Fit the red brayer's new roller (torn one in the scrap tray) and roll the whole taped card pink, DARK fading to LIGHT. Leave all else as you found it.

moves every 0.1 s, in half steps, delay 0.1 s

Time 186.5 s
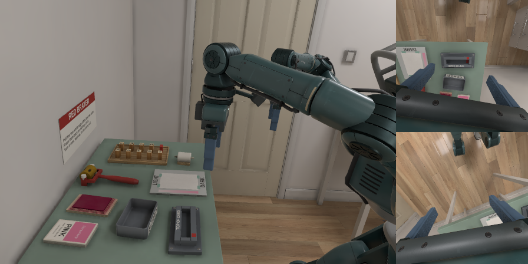C522 R569578481500600500482500402110e620535535 L514571395500600500483500402110e573533352

hold
R500496500 L500496500
R500488500e500488500 L500488500e500488500
R500476500e500474500 L500476500e500474500
R500464500e500462500 L500462500e500462500
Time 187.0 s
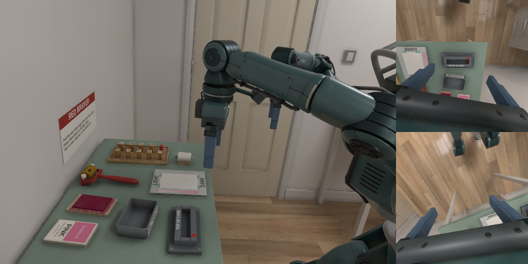C522 R569576481500600500482500402110e620534534 L514569395500600500483500402110e573532352

R500454500e500458500 L500454500e500458503
R500446500e500456497 L500448500e500456503
R500452500e501456498 L500452500e500458503
R500458500e500458500 L500458500e500458500
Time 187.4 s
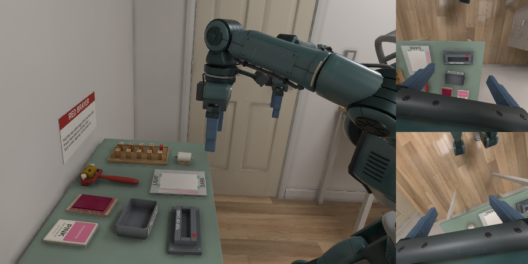C522 R569564481500600500482500402110e620523534 L514558395500600500483500402110e573521353

R500460500e500458500 L500460500e500458500
R500458500e500458500 L500458500e500458500
R500460500e500458500 L500460500e498458499
R500458500e500458500 L500458500e500458500
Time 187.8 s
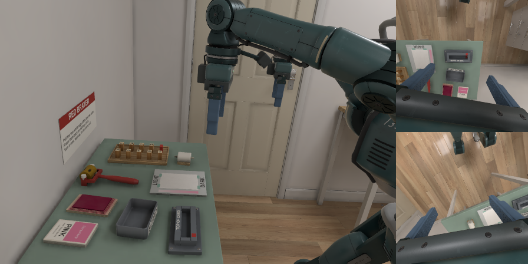C522 R569556481500600500482500402110e620516534 L514550395500600500483500402110e573514353

R500460500e500460500 L500460500e500460500
R500460500e500460500 L500460500e500460500
R500458500e500460500 L500460500e500458500
R500460500e500460500 L500462500e500458500
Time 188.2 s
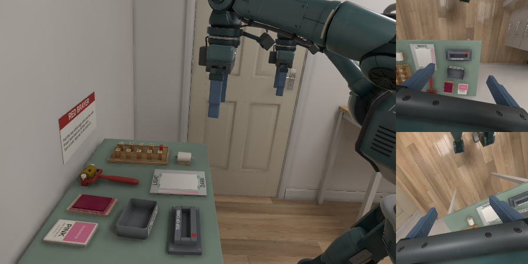C522 R569548481500600500482500402110e620508534 L514541395500600500483500402110e573505353

R500460500e500460500 L500460500e500460500
R500462500e500460500 L500460500e498460499
R500464500e499460502 L500462500e500460497
R500470500e500462503 L500470500e500460494
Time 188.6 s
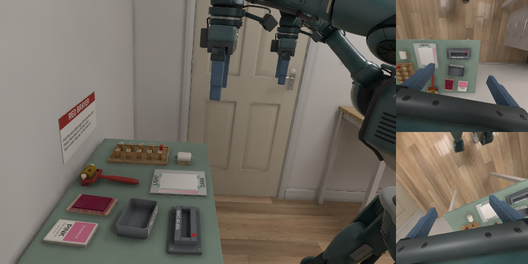C522 R569539481500600500482500402110e620499534 L514533395500600500483500402110e573497353

R500480500e500472503 L500482500e500472494
hold
hold
hold
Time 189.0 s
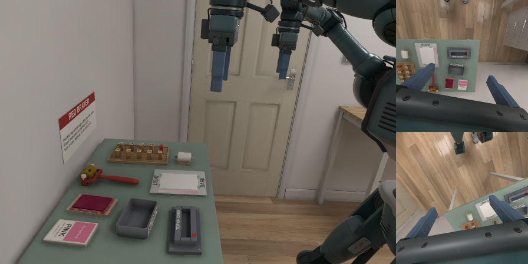C522 R569536481500600500482500402110e620493535 L514530395500600500483500402110e573491352

hold
hold
B501499501
R500500500 B504497505
B510492511
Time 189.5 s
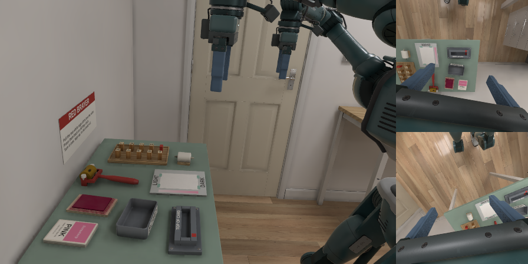C522 R569536481500600500483500402110e620493535 L514530395500600500483500401110e573491352

B518487519
B525482526
B531478533
B536474539
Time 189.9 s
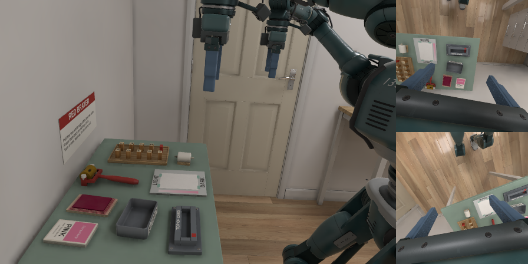C522 R556536483500600500490500400110e602493541 L507530393500600500490500400110e569491355

B541471544
B545469548
B548467551
B550466553
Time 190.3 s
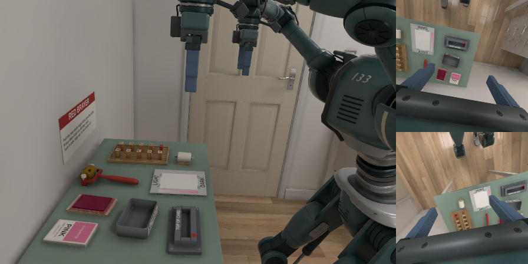C522 R535536484500600500502500400110e579493546 L498529389500600500502500400110e565491358

B551465554
B551465554
B550466553
B548467551
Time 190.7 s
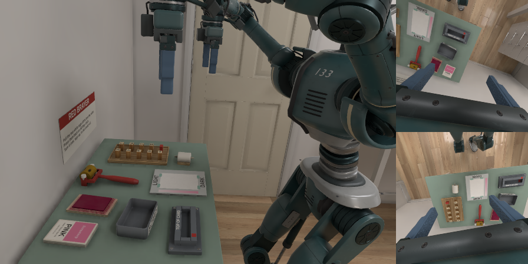C522 R507536482500600500518500402110e541493550 L486530382500600500518500402110e557491362

B545469549
B542471545
B537474540
B531477534
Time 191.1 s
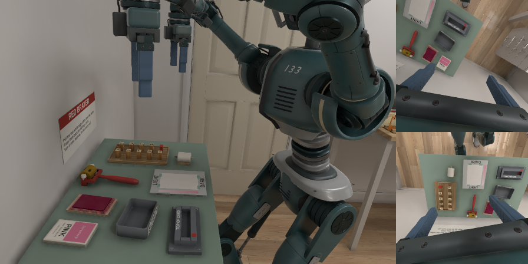C522 R484536477500600500532500405110e506493549 L476530375500600500532500405110e550491365

B525481528
B519486521
B513491514
hold
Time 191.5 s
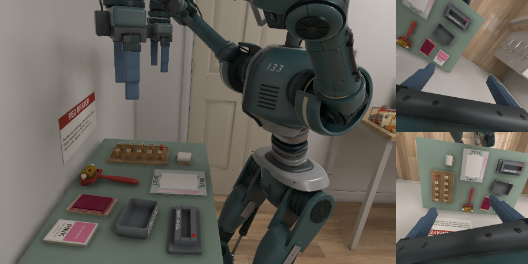C522 R471536472500600500539500408110e485493545 L472530370500600500539500408110e545491366

hold
hold
hold
hold
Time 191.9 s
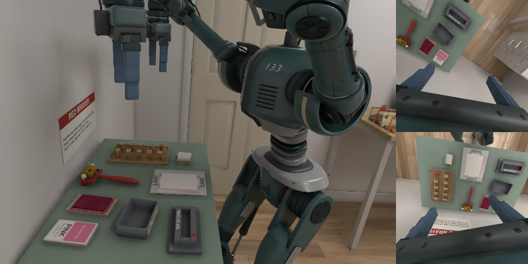C522 R471536472500600500539500408110e483493545 L472529370500600500540500408110e544491366

hold
L499502502
L494506508503500503500
L483516517505502504500
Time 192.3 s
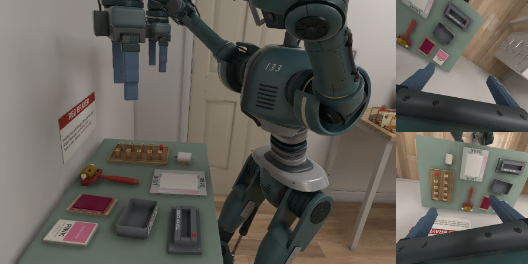C522 R471536472500600500539500408110e483493545 L471530370500600500540500408110e544491366

L472526526508502506500
L465534538511502509500
L458542549517502511500
L451548561521502513500e480522502
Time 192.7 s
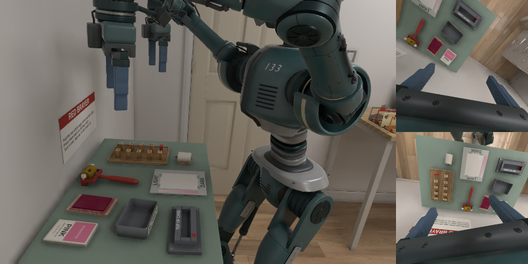C522 R471536472500600500539500408110e483493545 L465536377494600507538508408110e542494366

L446554572524500515500e476524503
L443558585528498516500e473532501
L444558597533496517500e473538498
L443558607538494517500e470544498
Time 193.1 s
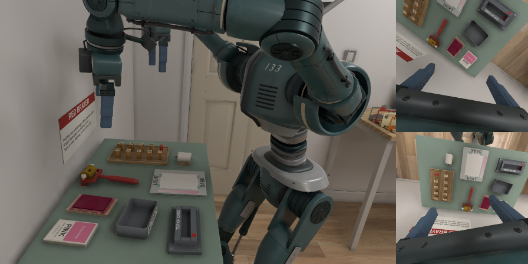C522 R471536472500600500539500408110e483493545 L453547393483595525536530412110e536499366

L445556616544490516500e469548500
L447552620548486515500e470554501
L452546624552482513500e473558501
L456538623555478510500e472564502
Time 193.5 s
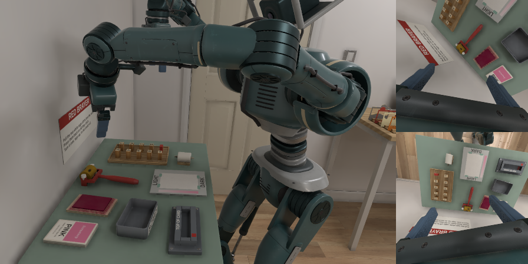C522 R471536472500600500539500408110e483493545 L441559417470580552538560429110e530509367

L460530618557474507500e472566505
L463526611560470504500e476570506
L467522600562464498500
L470518587562460492500
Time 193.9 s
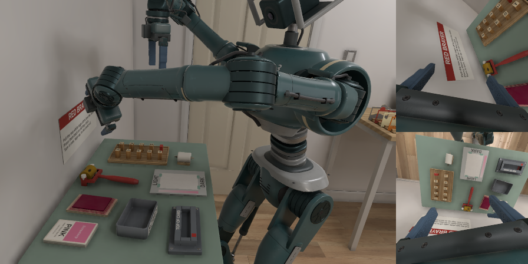C522 R471536472500600500539500408110e483493545 L432566444453548574547585475110e523527369

L473516572562458489500
L476520556560454485500
L480526538557452483500
L485530524555452479500
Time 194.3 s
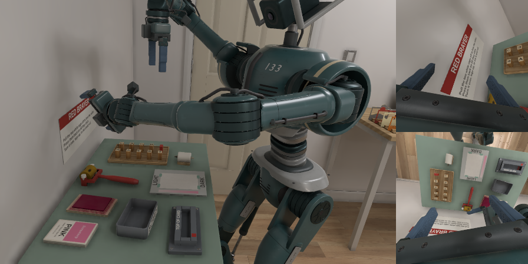C522 R471536472500600500539500408110e483493545 L427570456434524571554581522110e520539371

L490538512551452475500e500576518
L495548503547450472500e503574521
L504556495543452471500e506568521
L512560489539454470500e509564521
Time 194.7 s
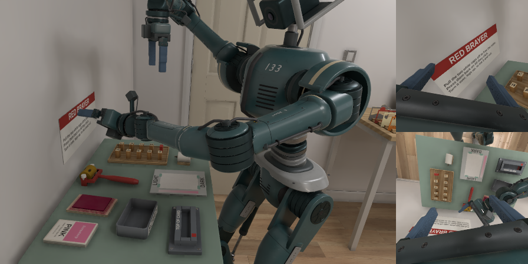C522 R471536472500600500539500408110e483493545 L425579458416515551551554568110e520555375

L517564483533454468500e512560520
L524566484530458468500
L530564486526462470500
L533562486522464471500
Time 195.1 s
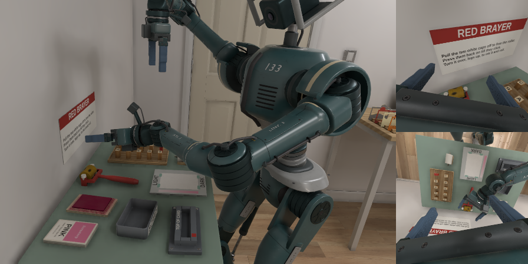C522 R471536472500600500539500408110e483493545 L429592455407526528534523591110e522568379

L537558487518468473500e514542520
L536552489514472475500e516538519
L535546490511476478500
L531538492508480481500
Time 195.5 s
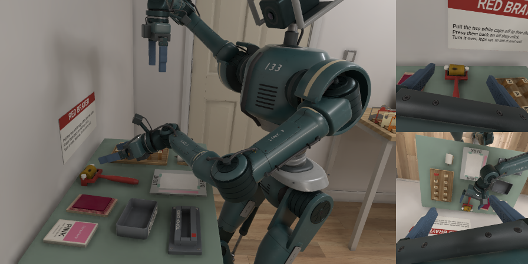C522 R471536472500600500540500408110e483493545 L437604452409541511515506599110e526576383

L525530495507484485500
L518520497505490488500
L511512499502494494500
L506506500
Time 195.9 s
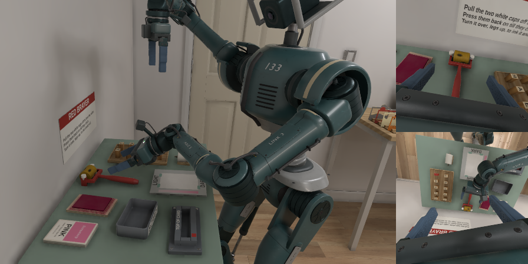C522 R471536472500600500539500408110e483493545 L442610451413550504505500600110e527580385

hold
hold
R493510496500508500460 L496512499500500500460
R484524491500518500460 L491526498500500500460
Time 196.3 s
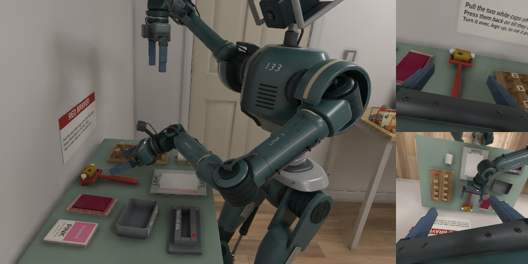C522 R470536472500600500537500407110e483493545 L442611451413550504504500600106e527581385

R475538484500526500460 L487540497501500498460
R467548480500534500460 L484548497500498500460
R464552480500538500460 L487548500500498500460
R464552480500540500460 L492540501500500500463
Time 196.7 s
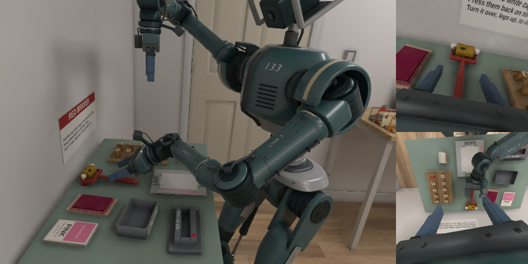C522 R465545468500600500518500402079e481495542 L439619451413550503503500600074e528583387

R466552479500538500460e488506474 L497526500
R466552479499538502461 L500516500500500500460
R466552479499538502500 L500508500500500500460
R464552480500538500500 L500502500500500500460
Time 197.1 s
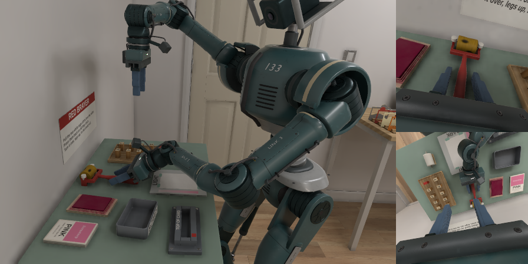C522 R457556464500600500490500401043e478497537 L439624451413550503504500600038e529585389

R463552479500538500500 L500500500500500500466
R463552479500538500500
R464552480499540502500
R466552479499540502500
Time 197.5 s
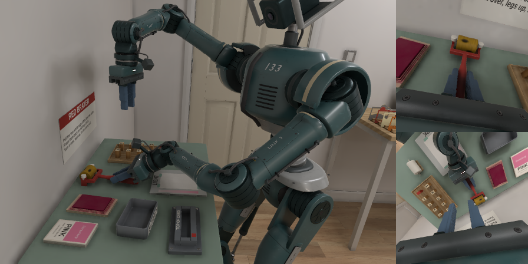C522 R448568459500600500458500409026e473502528 L439625451413550503504500600018e529585389

R466550479500538500500e487514463
R466552479500538500500
R464552477499538502500 L501494498
R464552480500538500500 L506488500
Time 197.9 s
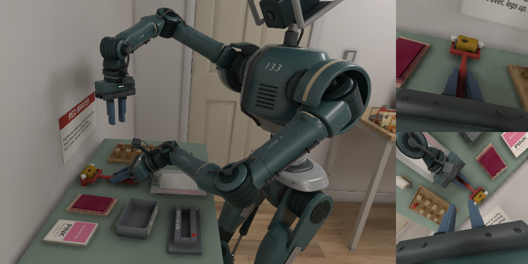C522 R442578455500600500437500422026e471504522 L439625451414550503504500600018e529585389

R464552480500538500500 L511490499
R466552479500538500500 L514500499
R466552479500538503500e487542466 L510508501
R466552479500538503500e488548468 L503510500
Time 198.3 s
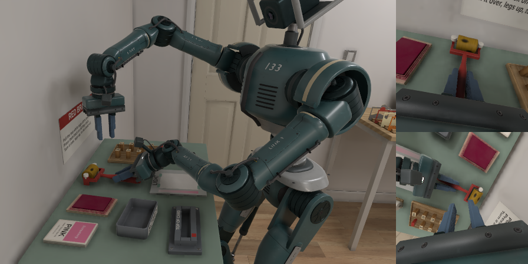C522 R434589450500600500418500443026e468511514 L441624451414550503504500600018e530585388

R466550479500538500500
R467546480500538500500 L500502500500500500514
R470542482499538502500
R473540485499538502500
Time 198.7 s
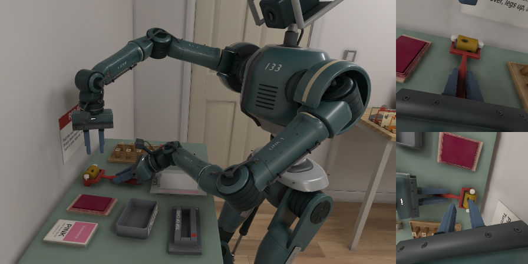C522 R426601445500600500404500472026e466523505 L441625451413550503504500600018e530586388

R475538486500538500500
R475536486500538500500
R479530487500532500500
R487522491499522502500e500528484 L500496500
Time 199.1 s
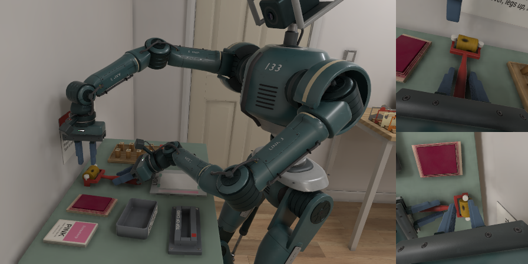C522 R422607443500600500400500497026e466529499 L441625451414550503504500600032e530586388

R494510495500510503500e498520496 L497484500
Re498506499 L489470501
R500500500500500500500 L470462501500500506500
L452462504499500510497
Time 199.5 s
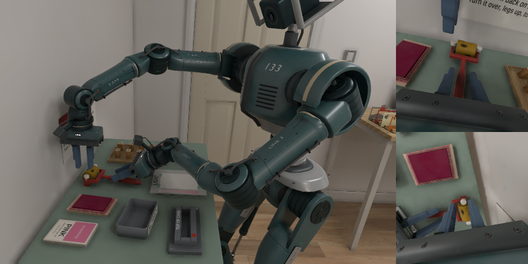C522 R420609442500600500400500504026e466533497 L439621451413550503503500600032e529585388

L442476503501500511497
L445494503501500511500
L462512502
L480520502
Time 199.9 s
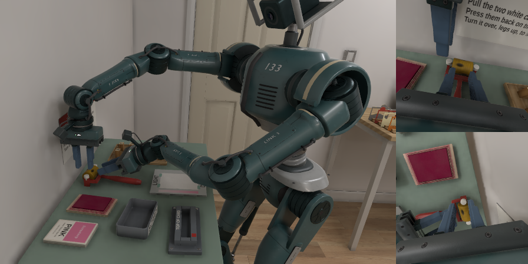C522 R420610442500600500400500504026e466533497 L427618451410543503503500600029e525582394

L494524500
L500524500
L500524500500500500500
L501528498
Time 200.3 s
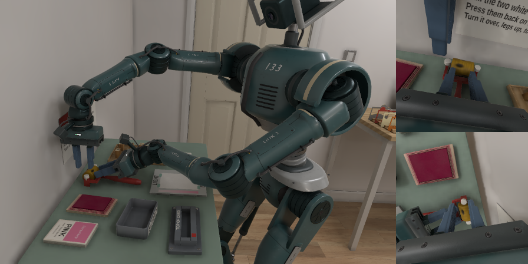C522 R421609442500600500400500504026e466533497 L426620452409541504504500600029e525583395

hold
hold
hold
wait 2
R496502499
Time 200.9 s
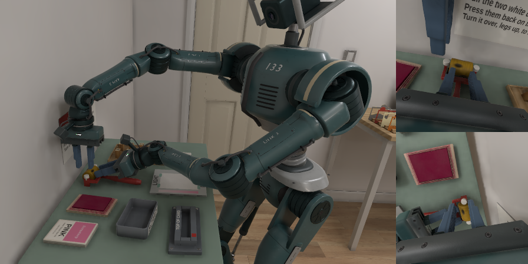C522 R421609442500600500400500504026e466533497 L426620452408539504504500600029e525584396

hold
R496504499
hold
R497502500
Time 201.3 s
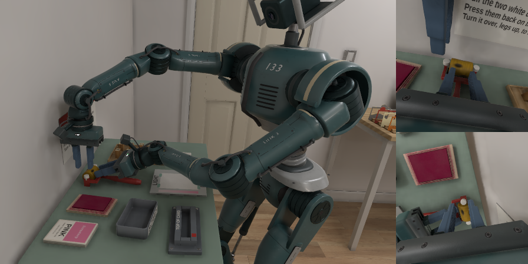C522 R420610442500600500400500504026e466533497 L426620452408539504504500600029e525584396

R497504500
R497514503
R496528505
R496540507
R496546507
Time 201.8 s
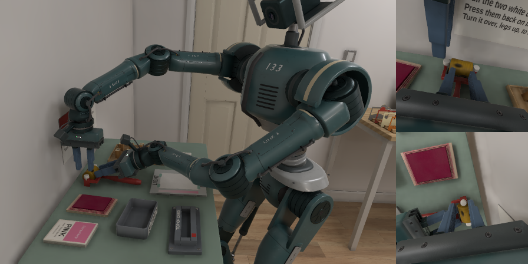C522 R420612442500600500400500504026e466535497 L426620452408539504504500600029e525584396

R495538506
R496524502
hold
hold
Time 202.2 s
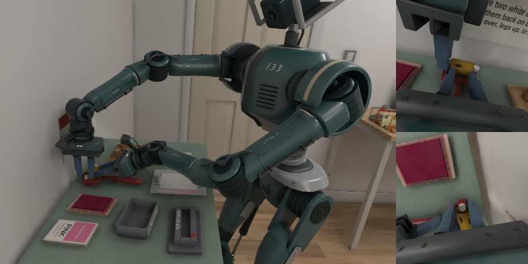C522 R420619444500600500400500504026e466539496 L426620452408539504504500600029e525584396

R497502500498502499474
hold
hold
hold
